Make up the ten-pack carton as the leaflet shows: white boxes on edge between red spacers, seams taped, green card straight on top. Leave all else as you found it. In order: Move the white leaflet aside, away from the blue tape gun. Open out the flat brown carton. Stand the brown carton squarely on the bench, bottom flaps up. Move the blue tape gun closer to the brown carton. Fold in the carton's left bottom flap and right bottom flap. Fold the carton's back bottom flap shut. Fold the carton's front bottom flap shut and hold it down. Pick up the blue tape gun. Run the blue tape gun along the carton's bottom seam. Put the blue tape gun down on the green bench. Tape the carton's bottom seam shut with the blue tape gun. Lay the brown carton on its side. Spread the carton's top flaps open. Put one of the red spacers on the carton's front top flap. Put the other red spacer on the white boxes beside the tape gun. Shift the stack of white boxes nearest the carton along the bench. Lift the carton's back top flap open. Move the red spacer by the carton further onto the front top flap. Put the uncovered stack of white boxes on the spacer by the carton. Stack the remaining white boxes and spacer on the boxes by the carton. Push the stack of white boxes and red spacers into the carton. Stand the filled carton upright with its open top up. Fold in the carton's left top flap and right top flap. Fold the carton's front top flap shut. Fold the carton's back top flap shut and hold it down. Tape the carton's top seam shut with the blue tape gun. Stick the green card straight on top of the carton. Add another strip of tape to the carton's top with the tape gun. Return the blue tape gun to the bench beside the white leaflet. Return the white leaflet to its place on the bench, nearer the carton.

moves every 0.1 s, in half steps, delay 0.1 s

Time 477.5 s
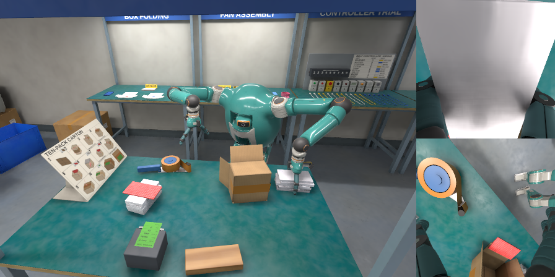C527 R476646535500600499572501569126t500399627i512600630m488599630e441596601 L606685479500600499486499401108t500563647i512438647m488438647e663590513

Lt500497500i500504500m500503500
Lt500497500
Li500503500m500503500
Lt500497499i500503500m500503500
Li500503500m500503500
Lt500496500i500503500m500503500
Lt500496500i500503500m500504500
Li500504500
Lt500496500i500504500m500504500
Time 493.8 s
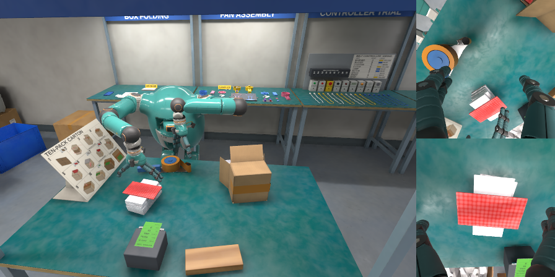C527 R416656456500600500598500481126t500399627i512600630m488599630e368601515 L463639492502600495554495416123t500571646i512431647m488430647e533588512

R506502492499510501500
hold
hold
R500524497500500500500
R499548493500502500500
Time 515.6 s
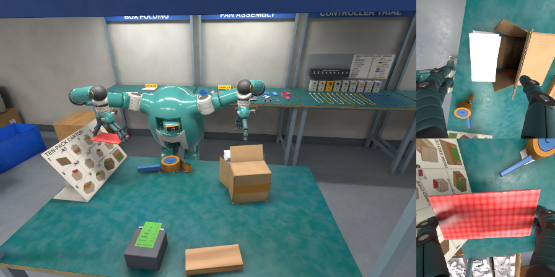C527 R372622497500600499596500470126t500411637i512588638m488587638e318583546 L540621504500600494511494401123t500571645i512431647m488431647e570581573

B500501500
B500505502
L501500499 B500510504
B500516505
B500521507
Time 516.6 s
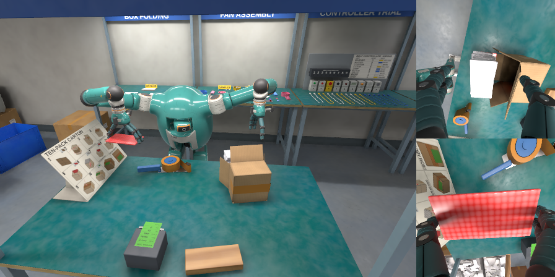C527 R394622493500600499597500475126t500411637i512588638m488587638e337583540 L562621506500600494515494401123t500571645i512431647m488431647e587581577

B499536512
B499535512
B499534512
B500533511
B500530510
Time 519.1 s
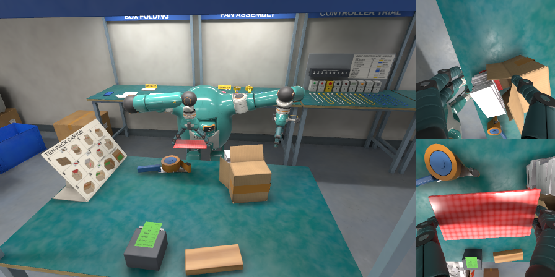C527 R478630493500600497600500493126t500411637i512588638m488587638e403583512 L581627491497600500458499409088t500555646i512450647m488451647e621586556

R616524518499490499500 L435518435504556501500t500492500i500511500m500510500
R616522518497490500500 L437516436501556501500t500492500i500504500m500505500
R616522518497492500500e609500494 L437516436501554501500t500492500i500504500m500504500e445510425
R616522518497492497500e610504501 L435518437504554501500t500491500
R616522518497492497500e609510508 L434518436504556501500t500500499i500504499m500504499
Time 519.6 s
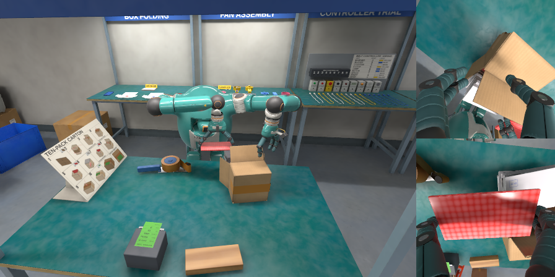C527 R510637498499600495600501501126t500411637i512588638m488587638e433585507 L563632473498600506418501443066t500544646i512460647m488461647e608591531

R614522516497490500500e610510518 L432520437501556501500t500498500i500502500m500501500e428506436
R616520515497490500500e613510529 L432520440501556501500t500496500i500503500m500503500e424498443
R609520516499492499500e606512533 L435518446501552501500t500489499i500506499m500506499e424500451
R565512509 L459510467501532501500t500499500i500501500m500500499
R521504502497498497500 L486504489t500501500i500498500m500497500
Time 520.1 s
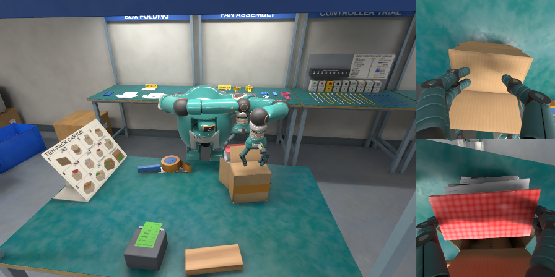C527 R541643503500600494600501509126t500411637i512588638m488587638e467588514 L545638457501599510400502491052t500535645i512466646m488467646e585593512

hold
hold
hold
hold
R500522497500502500500
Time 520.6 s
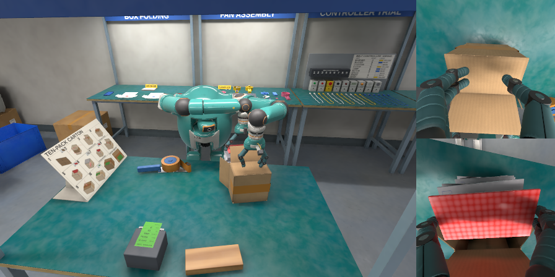C527 R541643502501600493600500510126t500411637i512588638m488587638e466588514 L545638457501599510400502491059t500538645i512463647m488462647e585593512

R500542494500504500500
R500532497 L500500500
R501510499500502500500
R500500500
hold
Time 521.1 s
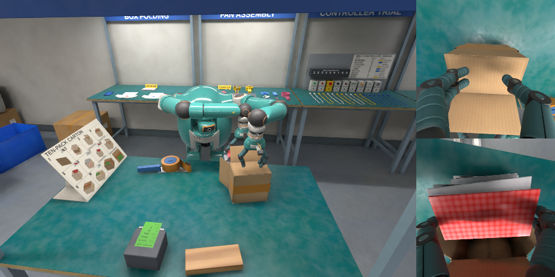C527 R541649502501600493600500507126t500411637i512588638m488587638e466592513 L545638457501599510400502491059t500538645i512463647m488462647e586593512

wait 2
R500502500
R500508500
R500512500
R500512500
R500498500
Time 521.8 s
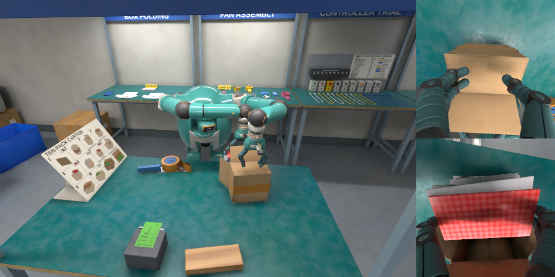C527 R541650502501600493600500507126t500411637i512587638m488587638e466592513 L545638457501599510400502491059t500538645i512463647m488462647e586593512

Rt500506503i500499500m500493503
hold
hold
Rt500508504i500497501m500492504
hold
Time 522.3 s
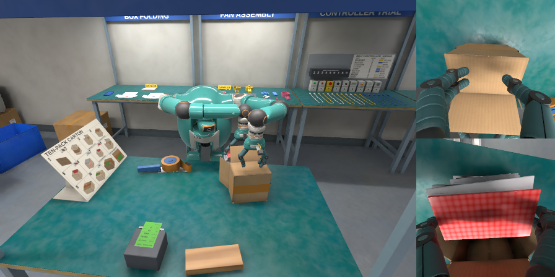C527 R541650502501600493600500507126t500411636i512588638m488587638e466592513 L545638457501599510400502491059t500538645i512463647m488462647e586593512

Rt500506503i500498501m500494503
Rt500501501i500500501m500499501
Rt500499499i500501499m500501499
Rt500497498i500503498m500502498
Rt500496497i500504497m500504497
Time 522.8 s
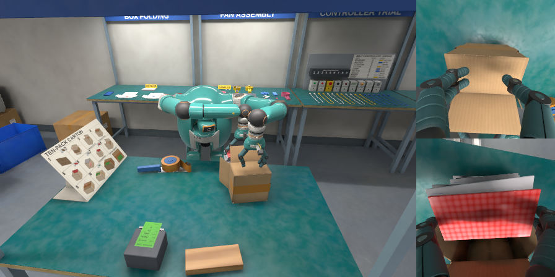C527 R541650502501600493600500507126t500410636i512589637m488589637e466592513 L545638457501599510400502491059t500538645i512463647m488462647e586593512

Rt500494495i500507496m500507496
Rt500492493i500510494m500510494
Rm500508495
hold
hold
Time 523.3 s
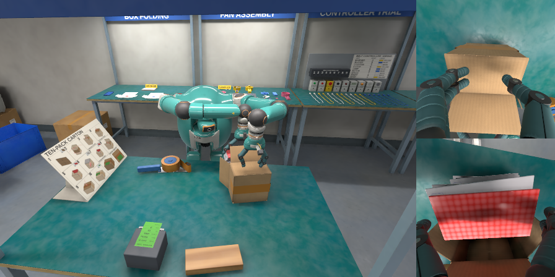C527 R541650502501600493600500507126t500401628i512599631m488598631e466592513 L545638457501599510400502491059t500538645i512463647m488462647e586593512

Rt500499499m500502499
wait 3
R500494503
R500478506
R499462510
R500456511
R499460510
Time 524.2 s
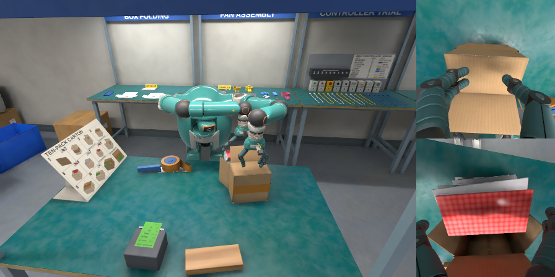C527 R541645503501600493600500507126t500400627i512600630m488600630e466590513 L545638457501599510400502491059t500538645i512463647m488462647e586593512

R499478504
hold
hold
hold
Rt500502502i500498502m500498502
Rt500508508i500491507m500491507
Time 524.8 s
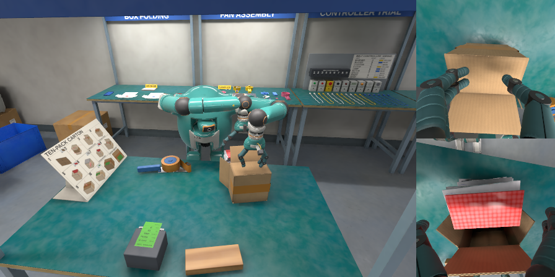C527 R541640504501600493600500507126t500400627i512600630m488600630e466587514 L545638457501599510400502491059t500538645i512463647m488462647e586593512

Rt500517514i500482513m500482513
Rt500522516i500477514m500477514
Rt500518511i500481510m500481510
hold
Rm500495502
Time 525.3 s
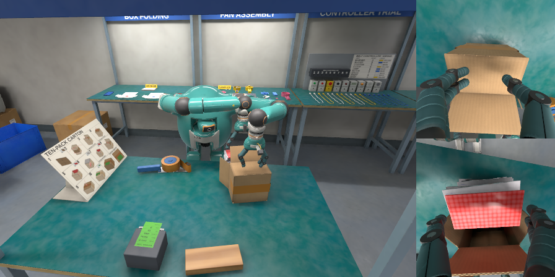C527 R541640504501600493600500507126t500422644i512577645m488577645e466587514 L545638457501599510400502491059t500538645i512463647m488462647e586593512

hold
R500500503t500502501i500497501m500497501 L501500501t500498500i500502500m500502500
R507498533500498500500t500510500i500489500m500489500 L528498517501488510500t500490500i500510500m500510500
R518496575497494500500t500512500i500487500m500487500e511484511 L568496540503472520500t500488500i500512500m500512500
R522510599494492500500t500511500i500488500m500489500 L593500557504462527500t500488500i500512500m500512500
R518530601496492499500t500508500i500495500m500496500 L596504563504458530500t500498500i500502500m500502500
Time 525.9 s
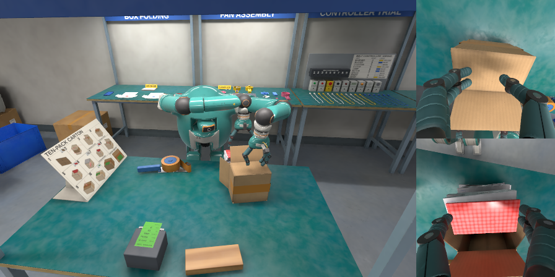C527 R542639512501600492600500509114t500433646i512564647m488565647e467586515 L552638461493599511402495481045t500531646i512470647m488469647e594593518

R502558574496492499500t500502500i500499500 L587514563505458531500t500493498i500505499m500505499
R487584544496492499500t500499501i500497501m500496501 L582524563507456533500t500496500i500504500m500504500
R479600521496494499500t500498499i500498500m500497500e487542484 L569540567505456531500t500494499i500505499m500504499
R473604510497494497500t500503499e483544483 L555556570505458531500t500501500i500500501m500500501
R475594503497494497500t500503500i500498500m500499500 L532570572505460531500t500498500i500502500m500502500
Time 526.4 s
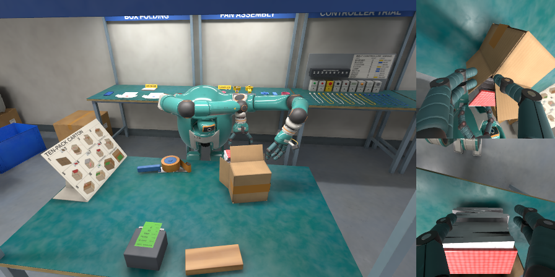C527 R542657529503599487599499517103t500438646i512558647m488558647e469592514 L575643479461592504423470443028t500522645i512478646m488477646e620594547

R483582497497496500500t500501500i500500499 L514576571504462527500t500493498i500506499m500506499
R492574494t500501500i500499500m500499500 L504556550504474518500t500501501i500501500m500501500
R497564494t500500499i500501500m500500499 L503520520501488507500t500502501m500500501
R500542494t500501499 L501504501m500498501
Rm500501500
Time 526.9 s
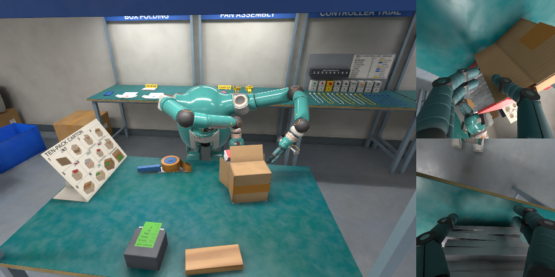C527 R538680529504599485598499519099t500441646i512557647m488557647e467605512 L579657493444582493449459424024t500521645i512480646m488479646e625588568

R500502500
hold
Rt500500501
R500502500
R500508500
R500510500
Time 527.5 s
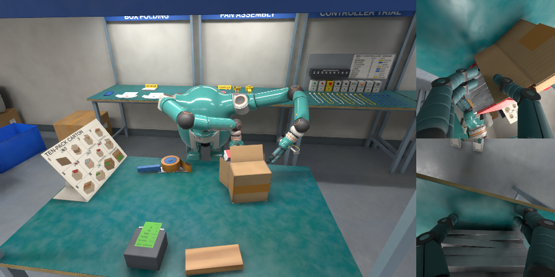C527 R538682528504599485598499519099t500441646i512558647m488558647e468606512 L579658493444583494449459424026t500522645i512479647m488479647e625588567

R500510500
R500512500
R500500500
hold
hold
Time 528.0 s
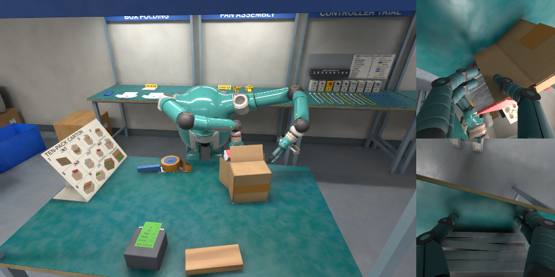C527 R538683528504599486598499519099t500442646i512558647m488558647e468607512 L579658493444583494449459424026t500522645i512479647m488479647e625588567

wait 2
Ri500499500
R499500496
R499498484
R500496475
R502494470500498500500
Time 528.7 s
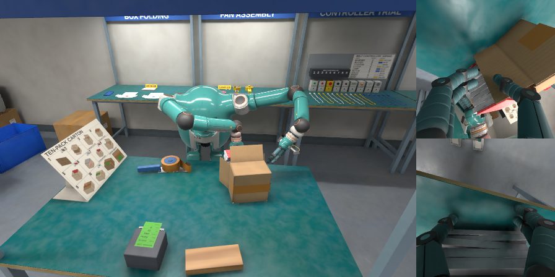C527 R538683526504599485598499519099t500442646i512558647m488558647e467607512 L579658493444583494449459424026t500522645i512479647m488479647e625588567

R500496469
R500498469503500500500
R503500469
R503500469503500500500
R503500469504500501500m500499500
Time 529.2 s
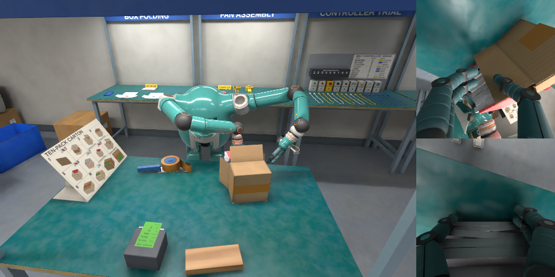C527 R539682518504599487598499520099t500441646i512557647m488558647e465607511 L579657493444583493449459424026t500522645i512479647m488479647e625588567

R503500466
R503502469503500500500t500500499
R503500469503500500500
R503500472503500500500
R502502484501500501500
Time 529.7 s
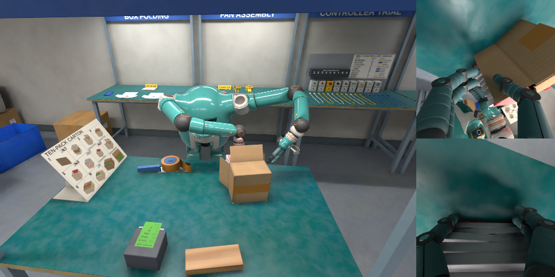C527 R539682509503599490598499520098t500442645i512557647m488557647e464609511 L579658493444583494449459424026t500522645i512479647m488479647e625588567

hold
R500500500
Rt500500501
R496494504t500505501i500495500m500495500 L494500500
R473472521497504494500t500512500i500488500m500488500e466472486 L475500500500496500500
R446456534499510487500t500511500i500488500m500488500e432460474 L459500501500494500500
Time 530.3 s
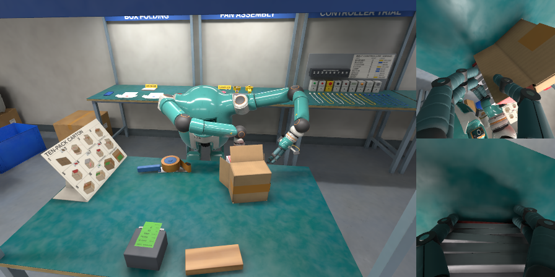C527 R539682508503600491598499520097t500442646i512557647m488557647e464609511 L579658493444583494449459424026t500522645i512479647m488479647e625588567

R418460531507520482500t500508500i500488500m500488500 L460502508
R398472522516530479500t500504500i500488500m500488500 L469504514
R390476513520534477500t500504500i500488500m500488500 L474504517
R391474504523536475500t500506500i500488500m500488500 L476504515
R398472477523536475500t500508500i500488500m500488500e342508516 L484502510t500503501
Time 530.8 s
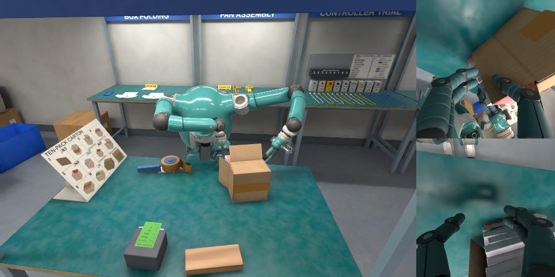C527 R514671515521598497598479495064t500455646i512537647m488536647e424605504 L569658496444582492451459423025t500520645i512479647m488479647e625588568

R413470449524538476500t500511500i500488500m500488500e357504529
R435468423524536476500t500512500i500490500m500493500
R457468408521534476500t500512500i500495500m500495500 Lt500504501
R482466399520534477500t500512500i500496500m500496500
R508470402519532479500t500502499i500497499m500496499 Lt500504501
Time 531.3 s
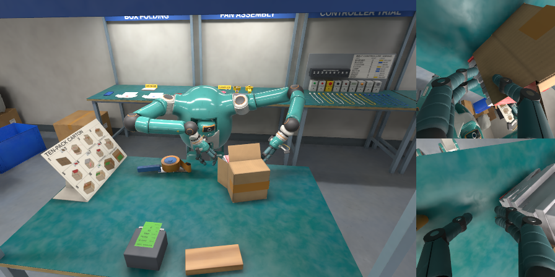C527 R497663500542590506584463460037t500469646i512523647m488524647e398607510 L568658496444582492451459423025t500521645i512479647m488479647e625588568

R533474425517528480500t500504499i500494499m500493499
R548482455513522485500i500499500m500499500e534506486 Lt500504502
R543490486506512492500t500506499i500498499m500498499
R531496509t500502501i500502501m500502501
R525502517t500501500i500500501m500499500
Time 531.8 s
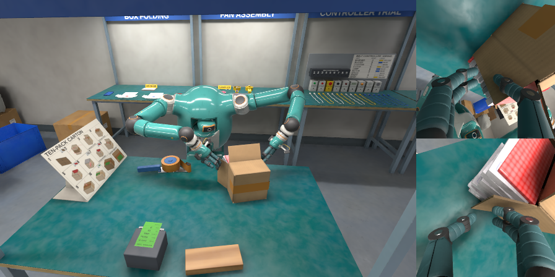C527 R505657484557582507566459438025t500476645i512519646m488519646e402610509 L568658496444582492451459423027t500522646i512479647m488479647e625587568

R525502517t500503500i500498500m500497500
R527502516t500500501i500503500m500501500
R525500517t500500501i500504501
R517500511i500507502 Lt500505501
Ri500508502 Lt500506501
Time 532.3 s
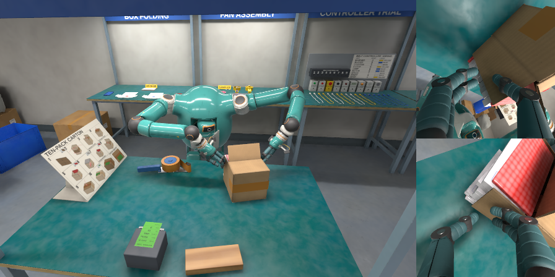C527 R511657487557582506566459437022t500478646i512516645m488520646e406610508 L568658496444582492451459423025t500520646i512479647m488479647e625587568

Ri500509502 Lt500507501
Ri500510503
Ri500511503 Lt500508501
Ri500511503 L494500500
Ri500512503 L490500499t500509502
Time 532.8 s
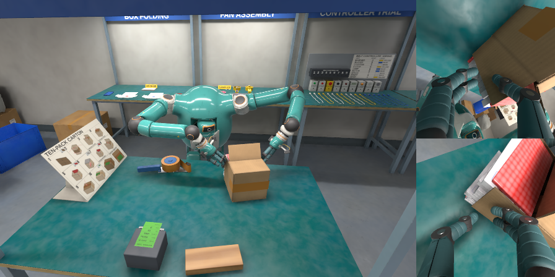C527 R511657488558581506565458437024t500478646i512517646m488521646e406610508 L568658496444583492451459423024t500520645i512479647m488479647e625587568

hold
Ri500513503 Lt500510503
Ri500514503
Ri500515503 Lt500511503
R504500504 L499500501t500517503i500495500m500495500
R479500504i500516503 L521498507t500528502i500486500m500487500
R453502507497494503500t500496500i500520503m500504500 L541488502499506496500t500533500i500484500m500484500
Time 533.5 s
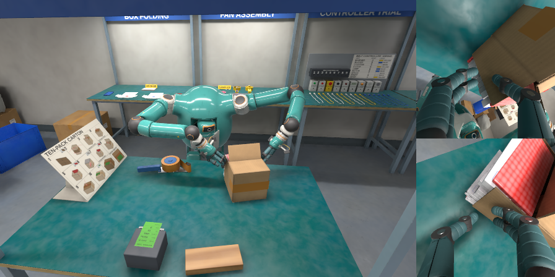C527 R510657488558581506565458437025t500478646i512519646m488521646e406610508 L568658497444583492451459423026t500521645i512478647m488478647e625587568

R442514532491484511500t500487499i500523499m500513500 L537456469499520484500t500527498
R452526562486474517500t500479499i500520497m500521500e474480511 L519428434497536475500t500516497
R477534588481466524500t500475500i500516498m500526500 L486420418497542469500t500505499
R505538599477458528500t500475500i500514499m500526500 L457428419497544466500t500494501
R536542591473456530500i500509500 L431446422496544467500t500485502e432524360
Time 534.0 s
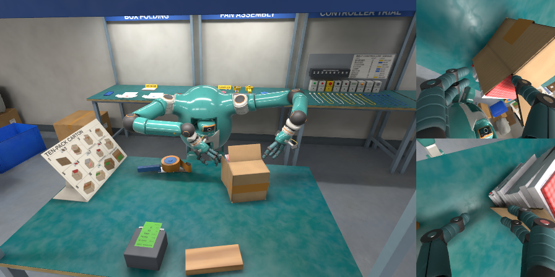C527 R499662500546588507580461454068t500459646i512549647m488539647e399607510 L574645486457590502429468437076t500556644i512463647m488462647e623593556

R562540571473454530500 L416464423496542467500t500486501e413508364
R589534542474454531500t500496500 L407480423496542467500t500490500e395498373
R609530519474456531500 L409492424497542469500e382498386
R620522505473456530500t500499500 L420498433496536473500e389490413
R610524501476458527500 L438514452496528479500e414482447
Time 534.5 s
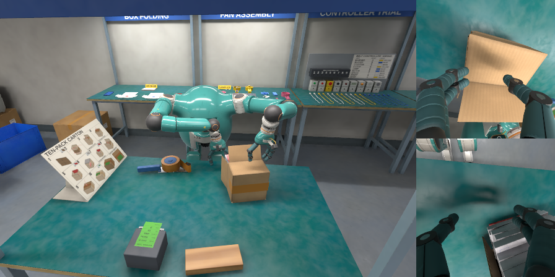C527 R518673516518598497598482501098t500442646i512557647m488557647e435604504 L552637465489599511404492472060t500540645i512463647m488462647e598596520

R578530493486472517500 L469526474497516489500
R543536486496486510500 L492536491
R519536479501494504500 L500530500
R509520472503498500500 L500506500
R504510467504500499500
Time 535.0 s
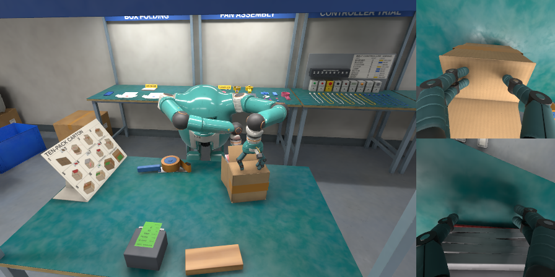C527 R536681513503599489597500525098t500442646i512558647m488557647e462606510 L544643458501599511401502485060t500539645i512463647m488462647e586595512

R504504470503502500500
R502500482
R501500493500500500500
hold
hold
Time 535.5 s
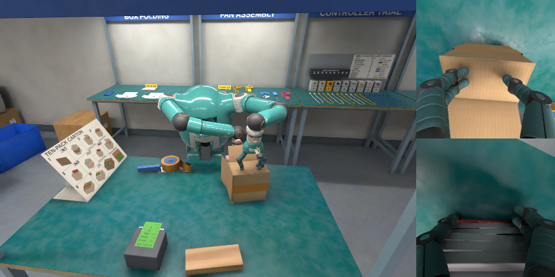C527 R537682507503600491597499524099t500441646i512558647m488557647e462608510 L544643458500599510401502485060t500539645i512463647m488462647e587595512

L500502500
L500506500
L500512500
L500514500
L500516500
hold
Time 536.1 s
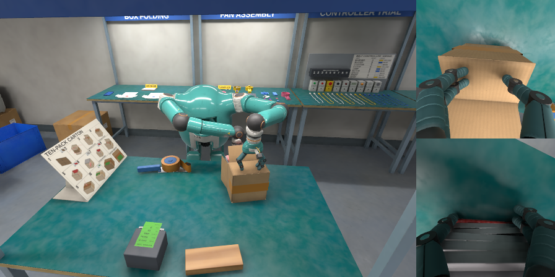C527 R537682507503599490597499525099t500441646i512558647m488557647e462608510 L544644458500600510401502485060t500539645i512462646m488462647e587595512

hold
Li500501501
Lt500501501
hold
Li500502501
R500500497
R501500493
R500500489 Li500502501
R501500487
R502500484
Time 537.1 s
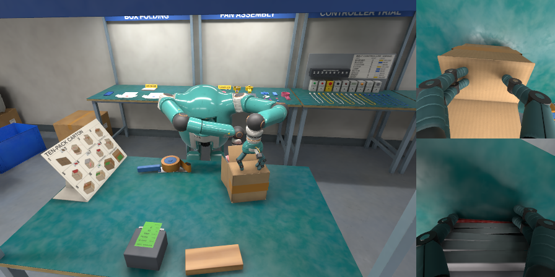C527 R537682507503600491597499525099t500441646i512558647m488557647e462608510 L544643458500600509401501485059t500538646i512462646m488462647e587596513

R503500486 Lt500502500
R503500486m500501500 Li500502501
R503500486
R500500486 Li500502501
R501500487
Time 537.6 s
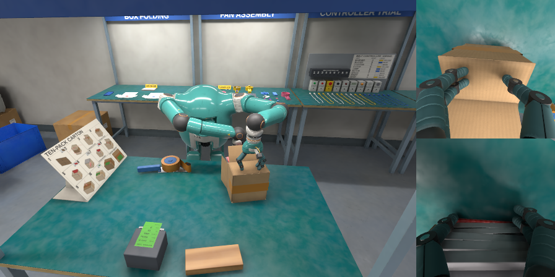C527 R537682503503600491597499524099t500441646i512558647m488557647e462608510 L544643458500600509401502485060t500539645i512462646m488462647e587596513

R502500484 Li500502501
R503502486 Lt500501501
R503502486m500501499
R501500487
R501500490
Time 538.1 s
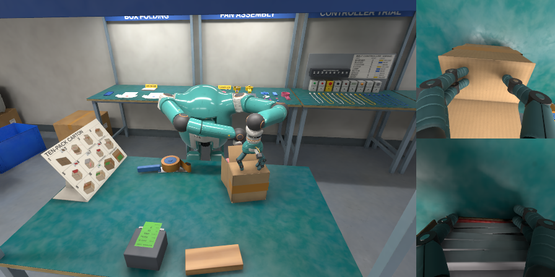C527 R537682500503600491597499524099t500441646i512558647m488557647e463609510 L544643458500600509401502485060t500539646i512462647m488462647e587595512

Rt500501500
Li500503501
hold
R501500493m500502500
R502500482 Lt500502500
R504500467
R504502459499502499500
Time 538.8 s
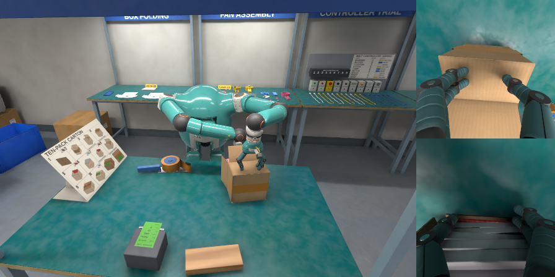C527 R538682499503599491597499525099t500442646i512558647m488557646e463609510 L544643458500600509401502485060t500539646i512462647m488462647e587595513

R506502463496502499500 Li500502500
R506500463493500499500
R506500463492500497500
R503500466489500494500t500500499
R503500469486500494500e494490497
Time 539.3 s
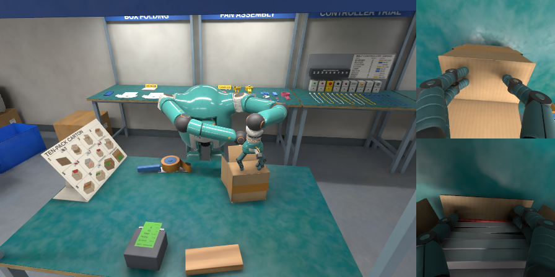C527 R539682489505599486597499524099t500442646i512558647m488558646e464610511 L544643458500600509401502485060t500539645i512462647m488462647e587595513

R503500472483500494500
R504500473482500493500t500499500m500499500
R503500477479502493500
R500498483476502493500
R499486507473502490500t500499501m500499501
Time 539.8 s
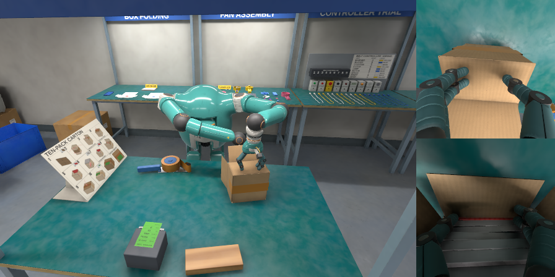C527 R540682481510595470597497523099t500442645i512558647m488558646e463608510 L544643458500600509401502485060t500539645i512462646m488462647e587596513

R496472533473502490500
R493464552472502491500 Li500502501
R491460565472504491500t500501500
R491460568470504490500e514460509
R491462565472504491500
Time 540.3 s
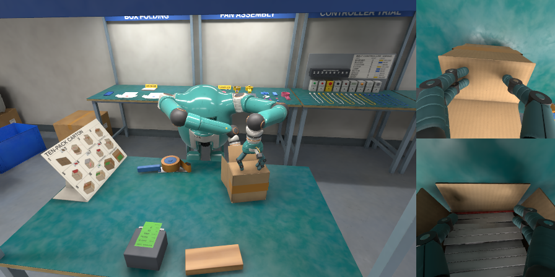C527 R539673491518582446597494523099t500441646i512558647m488557647e460600509 L544643458500600509401502485060t500539645i512462646m488462647e587596513

R494476540483504494500m500500499
R499492513 Lt500501501
R500500500500500500500
hold
R499502499501498501500t500503500i500497500m500496500 L503512500501500501500
